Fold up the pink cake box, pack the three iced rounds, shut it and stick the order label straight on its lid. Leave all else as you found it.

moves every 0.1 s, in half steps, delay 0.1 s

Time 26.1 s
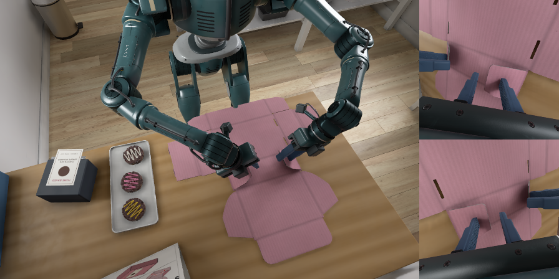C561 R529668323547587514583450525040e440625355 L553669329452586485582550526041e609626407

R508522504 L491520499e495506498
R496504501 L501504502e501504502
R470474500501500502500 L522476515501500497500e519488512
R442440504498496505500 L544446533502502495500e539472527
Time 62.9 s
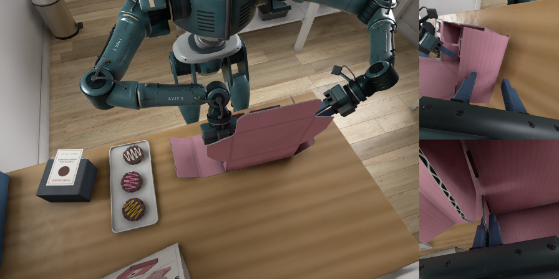C561 R509671331512587453597499523002e428618356 L573656356431570482568571518053e632617439

L450510484504500486500
L457506487506500481503
L464504487505500479500
L464506487505500477507
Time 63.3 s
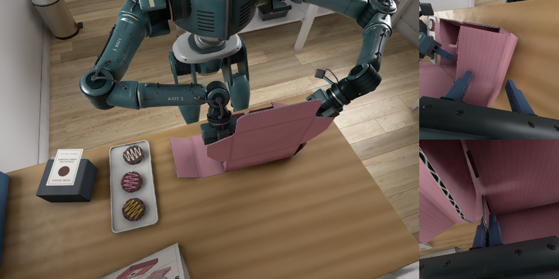C561 R509671331512587453597499523002e428618356 L563657353438577483574564520066e629616431

L471508483500496477500e479472459
L478508480493492475500e482474468
L490510482489490474500e489480481
L496514489489490476495e490484484
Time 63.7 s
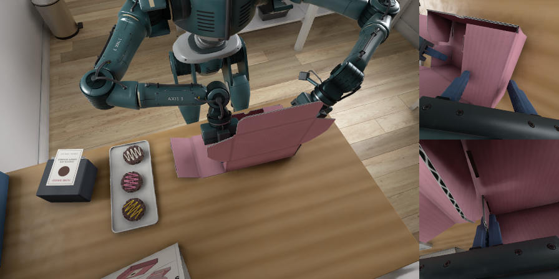C561 R509671331512587453597499523002e428618356 L556659350452586482583551522073e625611423

L502520495489492476500e495486491
L506522500488492477492e498488494
L507524502489492474500
L504524501489494474493
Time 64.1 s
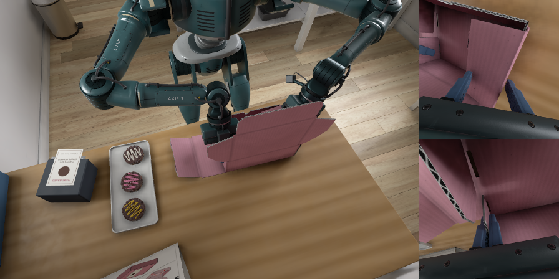C561 R509671331512587453597499523002e428618356 L556662349469591472590538524061e624608421

L504520501489496474500
L504520501488496477490
L507518502488496477500
L507518502490498478488
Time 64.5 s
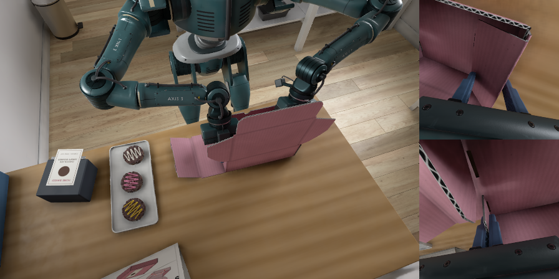C561 R509671331512587453597499523002e428618356 L557666350488592463594522525047e622606418

L507516502493498481500
L504514501492500484490
L507514502491500486500
L505514502492500490490
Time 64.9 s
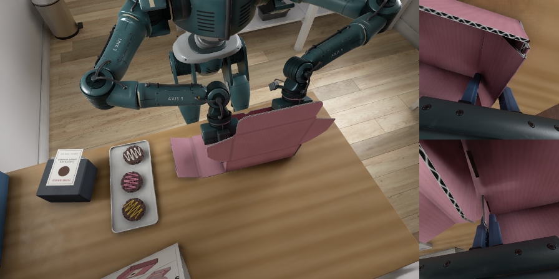C561 R509671331512587453597499523002e428618356 L559668350503590456596510526030e620606415

L510520503497500491490
L510524503499500492490
L508526504500500494490
L508528504502500493490
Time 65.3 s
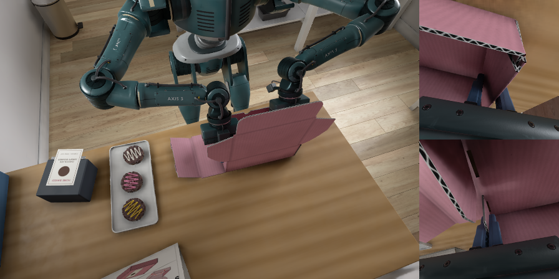C561 R509671331512587453597499523002e428618356 L560669350510587451597504525020e619606414

L505526502502500495491
L503524503504500499493e497504497
L501522502504498501494e496504495
L501522502504498499495e496506495
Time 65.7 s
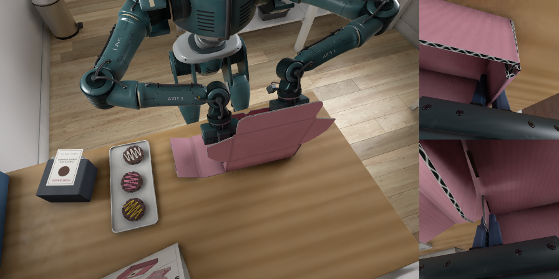C561 R509671331512587453597499523002e428618356 L561670351512586450597501525011e619606414

L499522503504498499495e493504492
L498522501506498498495e495508493
Le495508493
hold
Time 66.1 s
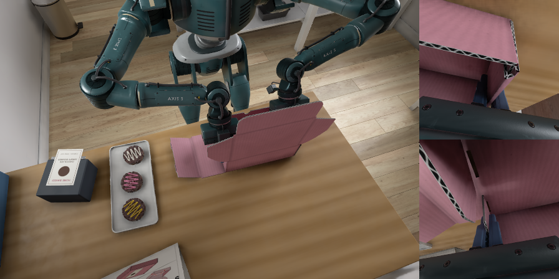C561 R509671331512587453597499523002e428618356 L561671351512586450597501525009e619606414

hold
hold
hold
hold
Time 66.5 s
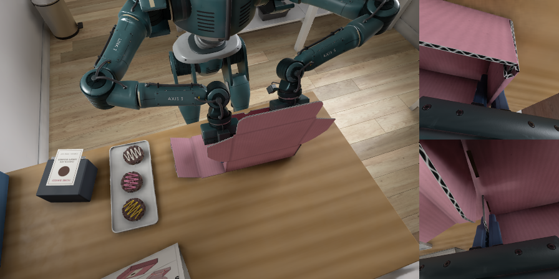C561 R509671331512587453597499523002e428619356 L561671351512586450597501525009e619606414

R501508502501500502518 L498520501
hold
hold
hold
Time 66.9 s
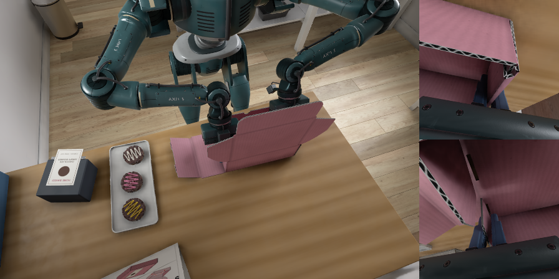C561 R510672332511588453597500523014e428619356 L561671351512586450597501525009e619606414

hold
hold
R498484507
R493450524
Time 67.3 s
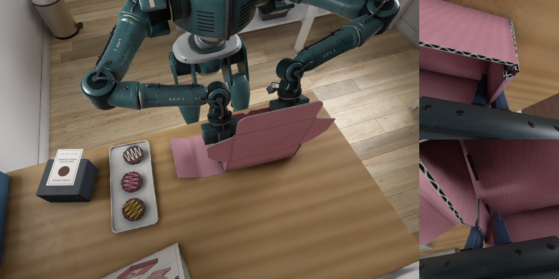C561 R509672332511588453597500523020e429619356 L561671351512586450597501525009e619606414

R492426537502498499503
R491422539503494501500e489456500
R491434535504478505507
R492456526508454512500
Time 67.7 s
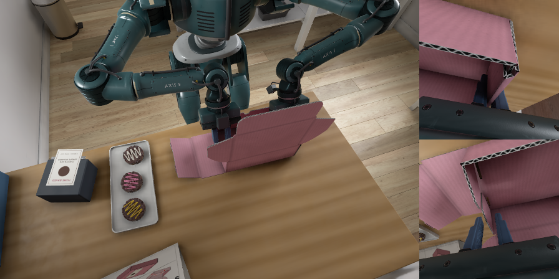C561 R508659339512588454597500525023e427613356 L561671351512586450597501525009e619606414

R492476520510438516507
R494486513512432517500
R495492510512430517507
R496494508512430517500
